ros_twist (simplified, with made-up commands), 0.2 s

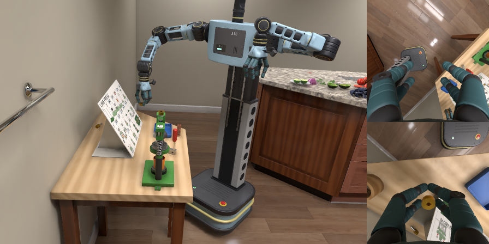R 393 -379 872, -1 0 -100, 3 100 0, 0, tips 19 -7 130, 19 7 130, -19 21 131, -19 -19 131. L 303 278 1166, -1 0 -100, 98 -18 -1, 54, tips 18 35 131, 19 -35 131, -19 -36 131, -19 35 131. Base. Camera 1510 870 1455, -71 -59 -39, -66 75 6

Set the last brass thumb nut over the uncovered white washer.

right_twist: {linear: {x: 0.000, y: 0.004, z: 0.002}, angular: {x: 0.00, y: 0.00, z: 0.00}}
right_gripper: {position: 0.000}
right_thumb: {thumb_x: 0.000, thumb_y: 0.000, thumb_z: 0.000}
right_index: {index_x: 0.000, index_y: 0.000, index_z: 0.000}
right_middle: {middle_x: 0.000, middle_y: 0.000, middle_z: 0.000}
right_ring: {ring_x: 0.000, ring_y: 0.000, ring_z: 0.000}
left_twist: {linear: {x: -0.001, y: 0.005, z: -0.001}, angular: {x: 0.00, y: 0.00, z: 0.00}}
left_gripper: {position: 0.054}
left_thumb: {thumb_x: 0.000, thumb_y: 0.000, thumb_z: 0.000}
left_index: {index_x: 0.000, index_y: 0.000, index_z: 0.000}
left_middle: {middle_x: 0.000, middle_y: 0.000, middle_z: 0.000}
left_ring: {ring_x: 0.000, ring_y: 0.000, ring_z: 0.000}
cmd_vel: {linear: {x: -0.064, y: 0.237}, angular: {z: 0.04}}
